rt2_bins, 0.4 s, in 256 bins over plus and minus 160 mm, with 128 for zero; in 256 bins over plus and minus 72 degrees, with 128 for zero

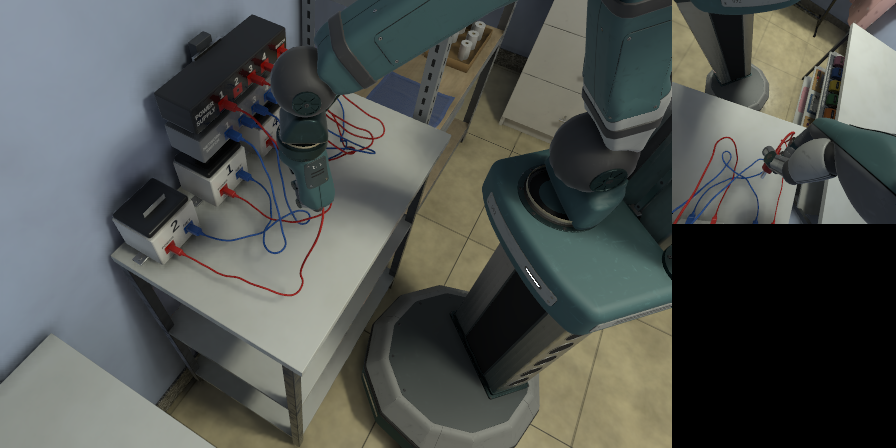R 471 -120 260, 21 -58 -79, -22 76 -62, 0, tips 44 53 114, 20 46 120, 6 40 64. Base. Camera 574 335 841, -20 -53 -82, -96 29 5

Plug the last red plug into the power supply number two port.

0 108 65 144 126 128 157 255 128 128 128 128 128 128 128 128 128 128 128 128
